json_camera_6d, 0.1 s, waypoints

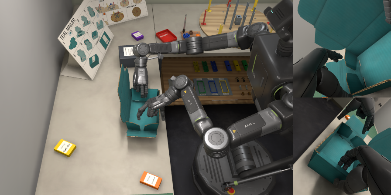R -16 -24 1507, -3 76 65, 4 65 -76, 27, tips 15 26 125, 23 71 126, 6 67 125, -10 40 65, -22 39 58. L 22 93 1345, -20 85 49, 97 9 23, 96, tips 15 12 123, 23 -105 124, 6 -106 125, -10 -40 66, -22 -39 59. Base. Camera 1922, 2 -66 -75
{"right": {"position": [-0.016, -0.024, 1.507], "rotation": [0.999, -0.005, 0.050, 0.041, 0.646, -0.763], "gripper": 0.027, "thumb": [0.015, 0.026, 0.125], "index": [0.023, 0.071, 0.126], "middle": [0.006, 0.067, 0.125], "ring": [-0.010, 0.040, 0.065], "little": [-0.022, 0.039, 0.058]}, "left": {"position": [0.022, 0.093, 1.345], "rotation": [-0.156, -0.517, 0.842, 0.968, 0.090, 0.235], "gripper": 0.096, "thumb": [0.015, 0.012, 0.123], "index": [0.023, -0.105, 0.124], "middle": [0.006, -0.106, 0.125], "ring": [-0.010, -0.040, 0.066], "little": [-0.022, -0.039, 0.059]}, "base": [0.000, 0.000, 0.000]}

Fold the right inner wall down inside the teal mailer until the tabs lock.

{"right": {"position": [-0.015, -0.022, 1.510], "rotation": [0.999, 0.016, 0.048, 0.025, 0.662, -0.749], "gripper": 0.026, "thumb": [0.015, 0.028, 0.124], "index": [0.023, 0.071, 0.125], "middle": [0.006, 0.064, 0.125], "ring": [-0.010, 0.040, 0.065], "little": [-0.021, 0.039, 0.058]}, "left": {"position": [0.018, 0.099, 1.351], "rotation": [-0.158, -0.518, 0.841, 0.968, 0.086, 0.235], "gripper": 0.096, "thumb": [0.015, 0.012, 0.123], "index": [0.023, -0.105, 0.125], "middle": [0.006, -0.105, 0.125], "ring": [-0.010, -0.040, 0.065], "little": [-0.021, -0.040, 0.058]}, "base": [0.001, 0.000, 0.000]}
